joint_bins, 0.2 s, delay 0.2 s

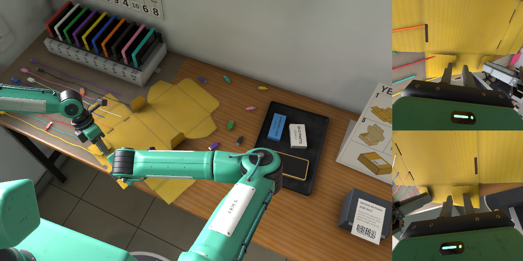R joints 74 14 -103 114 -129 63 -44, 427 109 28, 19 37 -91, -41 -81 -42, 26. L joints 90 53 -117 110 106 -53 19, 476 207 30, -19 -38 -91, -40 -81 42, 25. Torso joints 654. Base. Camera 94 -314 1044, 47 20 -86, 34 -94 -4

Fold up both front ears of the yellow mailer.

139 128 132 131 152 139 122 67 140 127 127 132 119 117 141 63 128 128 128 128
